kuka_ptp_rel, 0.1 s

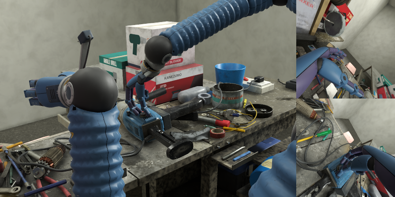R joints 117 15 -114 102 72 -64 78, 716 102 118, -5 -13 -99, 97 24 -8, 30, tips 15 19 144, 24 63 142, 6 64 143, -9 32 71. L joints 22 29 23 143 34 -84 101, 597 398 313, 78 -61 -17, -59 -79 15, 116, tips 15 27 139, 23 -111 142, 6 -111 142, -11 -111 137. Torso joints 278. Camera -88 666 510, 76 -56 -33, -60 -80 -4

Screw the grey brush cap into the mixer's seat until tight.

R: PTP_REL {A1 -0.10, A2 -0.11, A3 0.12, A4 -0.45, A5 0.95, A6 -0.27, A7 -0.88}
R: GRIP(19.4)
R: SET_index({index_x 0.0, index_y -1.4, index_z 0.0})
R: SET_middle({middle_x 0.0, middle_y -1.4, middle_z 0.0})
